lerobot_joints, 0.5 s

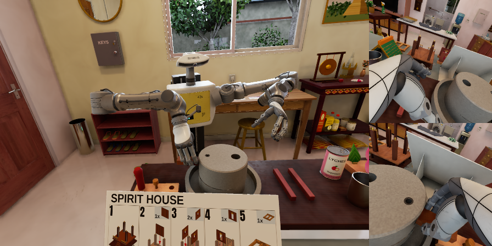R joints 93 64 -72 109 -110 75 -90, 621 -124 155, 8 24 -97, 97 -26 2, 27, tips 15 27 134, 25 70 136, 6 69 135, -11 69 131. L joints 63 93 -58 138 55 -34 115, 581 198 214, 15 -76 -63, -98 -19 0, 104, tips 9 11 133, 25 -111 135, 6 -112 135, -11 -113 131. Torso joints 638. Base. Camera 1190 -240 570, -90 14 -41, 19 98 -7
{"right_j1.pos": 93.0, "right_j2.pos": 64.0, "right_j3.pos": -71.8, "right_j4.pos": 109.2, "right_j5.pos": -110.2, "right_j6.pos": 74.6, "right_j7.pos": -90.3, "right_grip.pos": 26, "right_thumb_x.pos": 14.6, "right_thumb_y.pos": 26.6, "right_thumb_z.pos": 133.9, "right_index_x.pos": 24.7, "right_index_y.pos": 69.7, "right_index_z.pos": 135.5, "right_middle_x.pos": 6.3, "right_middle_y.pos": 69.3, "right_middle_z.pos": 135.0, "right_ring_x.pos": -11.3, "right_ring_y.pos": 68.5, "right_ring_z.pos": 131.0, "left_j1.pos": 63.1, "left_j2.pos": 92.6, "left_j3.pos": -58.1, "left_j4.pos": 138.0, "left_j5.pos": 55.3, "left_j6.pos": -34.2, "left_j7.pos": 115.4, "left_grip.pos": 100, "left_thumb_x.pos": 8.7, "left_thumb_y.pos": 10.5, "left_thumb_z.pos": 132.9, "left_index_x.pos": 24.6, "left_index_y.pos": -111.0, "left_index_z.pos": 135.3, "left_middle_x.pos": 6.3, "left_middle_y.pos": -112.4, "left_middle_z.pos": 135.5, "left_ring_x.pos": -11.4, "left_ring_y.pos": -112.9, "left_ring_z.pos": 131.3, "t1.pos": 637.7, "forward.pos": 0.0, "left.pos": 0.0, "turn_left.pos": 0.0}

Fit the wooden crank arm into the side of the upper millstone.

{"right_j1.pos": 90.7, "right_j2.pos": 65.6, "right_j3.pos": -70.9, "right_j4.pos": 106.2, "right_j5.pos": -107.5, "right_j6.pos": 68.0, "right_j7.pos": -101.2, "right_grip.pos": 11, "right_thumb_x.pos": 15.6, "right_thumb_y.pos": 57.5, "right_thumb_z.pos": 122.9, "right_index_x.pos": 22.7, "right_index_y.pos": 50.6, "right_index_z.pos": 128.5, "right_middle_x.pos": 6.0, "right_middle_y.pos": 62.2, "right_middle_z.pos": 132.0, "right_ring_x.pos": -11.2, "right_ring_y.pos": 64.8, "right_ring_z.pos": 130.0, "left_j1.pos": 63.1, "left_j2.pos": 92.6, "left_j3.pos": -58.1, "left_j4.pos": 138.0, "left_j5.pos": 55.3, "left_j6.pos": -34.2, "left_j7.pos": 115.4, "left_grip.pos": 100, "left_thumb_x.pos": 8.3, "left_thumb_y.pos": 10.4, "left_thumb_z.pos": 132.9, "left_index_x.pos": 24.1, "left_index_y.pos": -113.2, "left_index_z.pos": 134.8, "left_middle_x.pos": 5.7, "left_middle_y.pos": -112.5, "left_middle_z.pos": 135.6, "left_ring_x.pos": -11.4, "left_ring_y.pos": -113.0, "left_ring_z.pos": 131.3, "t1.pos": 637.8, "forward.pos": -0.2, "left.pos": -0.1, "turn_left.pos": 0.0}
